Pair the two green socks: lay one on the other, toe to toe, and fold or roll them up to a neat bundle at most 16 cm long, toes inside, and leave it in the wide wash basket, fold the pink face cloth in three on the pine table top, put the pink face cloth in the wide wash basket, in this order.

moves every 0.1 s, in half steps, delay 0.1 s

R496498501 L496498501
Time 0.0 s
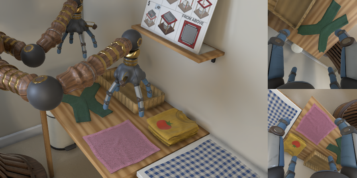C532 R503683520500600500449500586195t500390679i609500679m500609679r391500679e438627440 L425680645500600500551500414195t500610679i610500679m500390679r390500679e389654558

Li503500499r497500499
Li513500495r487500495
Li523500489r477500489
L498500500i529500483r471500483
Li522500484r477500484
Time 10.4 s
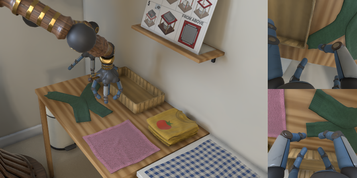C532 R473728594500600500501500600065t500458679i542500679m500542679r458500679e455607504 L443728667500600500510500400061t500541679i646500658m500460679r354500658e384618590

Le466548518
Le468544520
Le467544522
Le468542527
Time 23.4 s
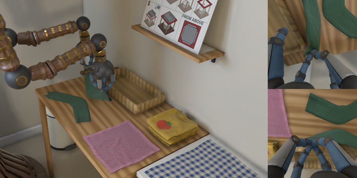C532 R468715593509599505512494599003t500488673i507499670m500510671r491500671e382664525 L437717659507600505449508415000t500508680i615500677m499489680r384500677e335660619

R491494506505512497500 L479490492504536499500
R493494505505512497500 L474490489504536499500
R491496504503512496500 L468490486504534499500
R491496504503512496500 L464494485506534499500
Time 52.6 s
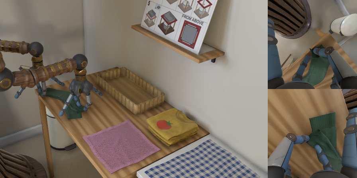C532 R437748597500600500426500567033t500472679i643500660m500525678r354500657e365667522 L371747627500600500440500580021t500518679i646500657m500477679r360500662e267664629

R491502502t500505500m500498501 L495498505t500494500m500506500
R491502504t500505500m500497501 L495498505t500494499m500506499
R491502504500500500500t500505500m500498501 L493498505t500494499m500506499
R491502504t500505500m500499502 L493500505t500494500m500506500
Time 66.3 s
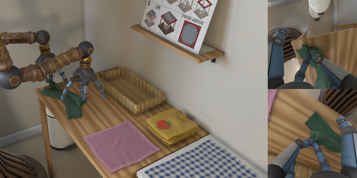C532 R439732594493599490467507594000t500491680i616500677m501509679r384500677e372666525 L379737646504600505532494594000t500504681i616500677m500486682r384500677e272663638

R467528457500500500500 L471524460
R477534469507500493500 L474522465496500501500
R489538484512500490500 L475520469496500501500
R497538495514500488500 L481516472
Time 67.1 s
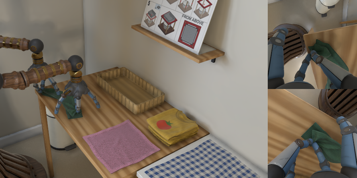C532 R433746586500600499467501594000t500491680i616500677m501509679r384500677e355668518 L369746633500600500532500595000t500504681i616500677m500486682r384500677e266662640

hold
hold
hold
hold
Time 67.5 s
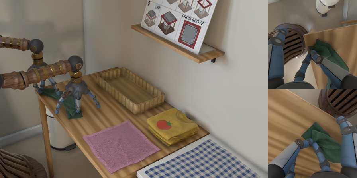C532 R433746586501600500467500594000t500491680i616500677m501509679r384500677e354668518 L369746633500600500532500595000t500504681i616500677m500486682r384500677e266662640

R496498497 L498498500
hold
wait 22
R501498494 L496498499t500463474m500550458
R504496489t500521484i507500497m499470475r494500497 L496496499t500480487i506500497m500536471r494500497
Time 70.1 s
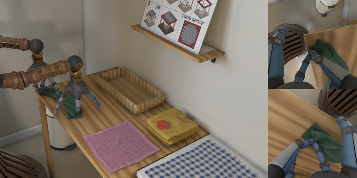C532 R433746586501600500467500594000t500491680i616500677m501510679r384500677e354668518 L369746633500600500532500595000t500504681i616500677m500486682r384500677e266662640

R505496485t500492496i519500490m499502493r483500491 L496496499t500501495i517500491m500501491r481500490
R505496485t500471500i523500486m499528500r478500486 L496496497t500528498i524500485m500473497r478500487
R507498485t500471501i520500486m499534502r479500486 L496496497t500542498i521500486m499468498r479500485
R507496485t500475502i512500490m499530504r486500489 L496494499i513500490m499469502r488500490
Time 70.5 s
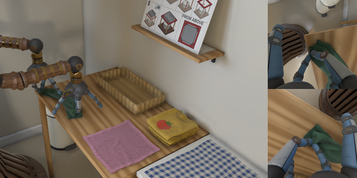C532 R434745583501600500467500594013t500482677i632500669m501514674r369500669e353668517 L368745633500600500532500595008t500510678i631500669m500482676r366500668e266662640

R504494491t500490500i508500493m500513501r491500493 L498478500t500517499i508500493m500486501r490500491e496496509
R501490494 L498460500t500504500m500497501r495500496
R499488496 L502456500500494500500i502500498r495500496
R499484496 L504462503500484500500
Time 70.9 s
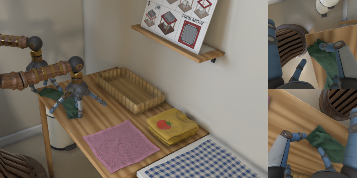C532 R435744581501600500467500594065t500458679i645500658m500543678r354500658e353667517 L368740633500600500532500595072t500546678i645500658m500454678r357500660e265661642

R501480494 L504476503500474500500r499500499
R501478494 L502492502500468500500r499500499
R501476492 L502498502500464500500
R502472490 L502498500500462500500
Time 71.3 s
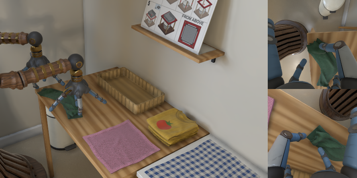C532 R435740580501600500467500594065t500458679i646500658m500543678r354500657e352667517 L369735634500600500515500599071t500546679i646500658m500455679r356500659e265661639

R503472486 L502498502500464500500
R505476483 L502500502500464500500
R508482477 L502500500500464500500
R509486473 L502500502502464500500
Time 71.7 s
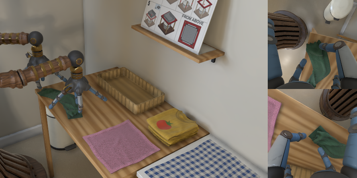C532 R436734578501600500467500595065t500458679i646500658m500543678r354500657e351667516 L370735635500600500487500599071t500546679i646500658m500455679r356500659e265662635

R512490470 L502500502502464500500
R514494468 L502500502500464500500
R515496466 L502502502500464500500
R513496466 L502502502500464500500
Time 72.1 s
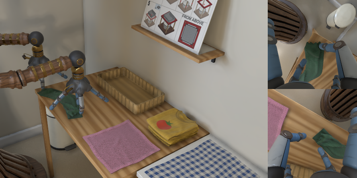C532 R439732572501600500467500594065t500458679i646500658m500543678r354500657e351667516 L370735635500600500460500592071t500546679i646500658m500455679r356500659e266663632

R512496468 L502500502500464500500
R514496470 L503500505500464500500
R514496470 L503500505500464500500
R511496472 L502500502500464500500
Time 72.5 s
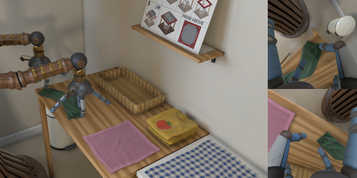C532 R442732565500600500467500594065t500458679i646500658m500543678r354500657e350667515 L371736636500600500436500577071t500546679i646500658m500455679r356500659e267664629

R509496475 L502500502500464500500
R508498479 L501502504500464500500
R505498483 L502502502500466500500
R505498487 L502500502500468500500
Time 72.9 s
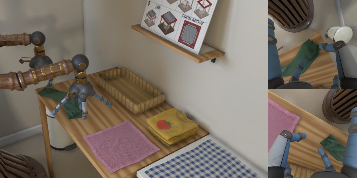C532 R445731559500600500467500594065t500458679i646500658m500543678r354500657e350667515 L372736637500600500417500556071t500546679i646500658m500455679r356500659e268664626

R504498489 L502500502500474500500
R503498493 L500500502500482500500
R501498496
hold
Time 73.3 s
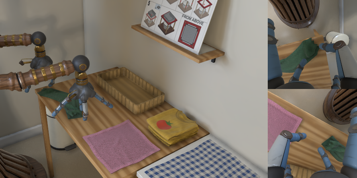C532 R446731557501600500467500594065t500458679i646500658m500543678r354500657e350667515 L372737638500600500408500538071t500546679i646500658m500455679r356500659e269664624

R498498498
hold
L498502498t500497500m500503500
L499514496t500495500m500505500
L497528493m500505500e499500508
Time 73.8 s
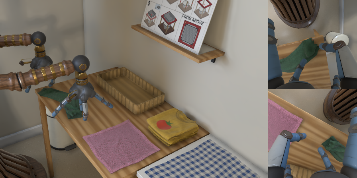C532 R446731557501600500467500594065t500458679i646500658m500543678r354500657e350667515 L372737638500600500407500538070t500545679i646500658m500455679r356500659e269664624

L495536493t500495500m500505500
L495540493t500495500m500505500
L497534493500498498500t500495500m500505500
L497524495t500495500m500505500
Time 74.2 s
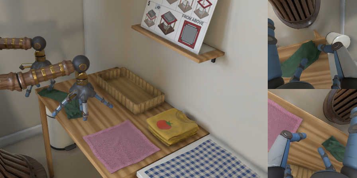C532 R446731557501600500467500594065t500458679i646500658m500543678r354500657e350667515 L372744637500600500407500538057t500538679i646500658m500462679r356500659e269664625

L496514497t500495500m500505500
L498508498t500495500m500505500
L502504498t500495500m500505500
L505502497t500495500m500505500
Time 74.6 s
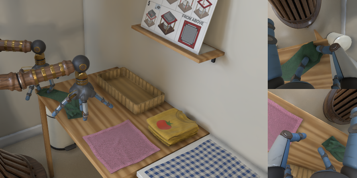C532 R446731557501600500467500594065t500458679i646500658m500543678r354500657e350667515 L372748636500600500407500537045t500532679i646500658m500467679r356500659e269664625

L505500497t500495500m500504500
L505500497t500495500m500504500
L507500497t500495500m500504500
L507500497t500495500m500504501
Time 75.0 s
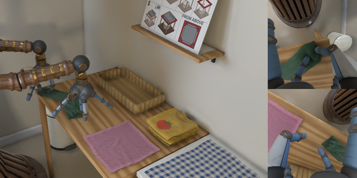C532 R446731557501600500467500594065t500458679i646500658m500543678r354500657e350667515 L373748635501600500407501537033t500526679i646500658m500473678r356500659e270665625

L505500497t500495500m500503501
L505500497t500495500m500503501
L507500495t500495500m500504501
L507500495t500495500m500504501
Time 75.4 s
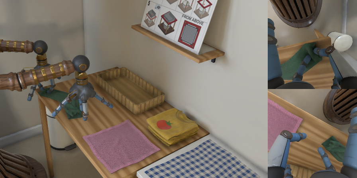C532 R446731557501600500467500594065t500458679i646500658m500543678r354500657e350667515 L375748635500600500407500537020t500519679i646500658m500479678r356500659e271665625

L507500497t500495500m500504501
L507500497t500495500m500504501
L507500495t500494500m500504501
L507500495t500494500m500504501
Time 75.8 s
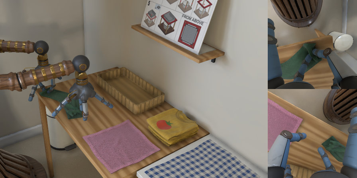C532 R446731557501600500467500594065t500458679i646500658m500543678r354500657e350667515 L376748634500600500407500537007t500513679i646500658m500487678r356500659e273665624

Lt500493499m500504500
Lt500497498m500505500
Lt500491495m500509495r499500499
Lt500478487i494500505m500526483r502500501
